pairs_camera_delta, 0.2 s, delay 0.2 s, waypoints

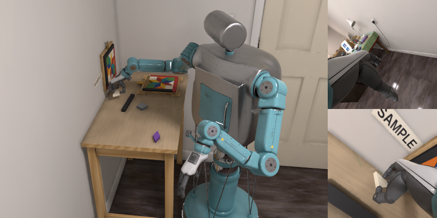R -287 -96 2061, 0 86 51, -98 -10 18, 18, tips 18 23 107, 17 68 107, 6 44 67. L 94 283 1260, 1 85 53, 56 -44 70, 96, tips 15 12 123, 21 -106 124, 4 -106 125. Base. Camera 1052, 0 -85 -53

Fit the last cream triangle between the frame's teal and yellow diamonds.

R: position x=+81 y=-50 z=+67 rotation rx=+0.8 ry=+1.0 rz=+0.3 grip=-15 thumb thumb_x=+0 thumb_y=+9 thumb_z=-4 index index_x=+1 index_y=-11 index_z=-4 middle middle_x=+0 middle_y=+0 middle_z=-3 | L: position x=+0 y=+0 z=+0 rotation rx=-0.2 ry=+0.1 rz=-0.2 | base forward=-1 left=+0 turn_left=+0.0
